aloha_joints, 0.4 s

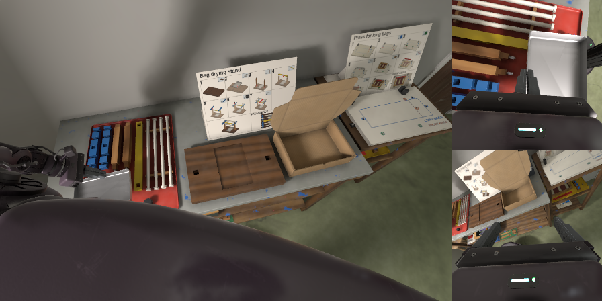R joints 71 131 -89 110 -34 44 -105, 320 -523 405, 64 42 -64, 33 -91 -26, 110. L joints 25 90 -92 74 -3 44 -143, 265 549 101, 30 -46 -84, -84 -55 1, 2. Torso joints 912. Base. Head 17 60. Camera 115 21 806, 47 15 -87, 30 -96 0
[0.429, 1.566, -1.614, 1.284, -0.054, 0.762, -2.492, 0.02, 1.239, 2.295, -1.545, 1.915, -0.595, 0.769, -1.834, 1.00, 0.912, 0.000, 0.000, 0.000, 0.301, 1.050]

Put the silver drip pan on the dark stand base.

[0.475, 1.675, -1.550, 1.731, -0.099, 0.263, -2.152, 0.00, 1.240, 2.295, -1.544, 1.916, -0.595, 0.768, -1.834, 1.00, 0.912, 0.000, 0.000, 0.000, 0.300, 1.050]
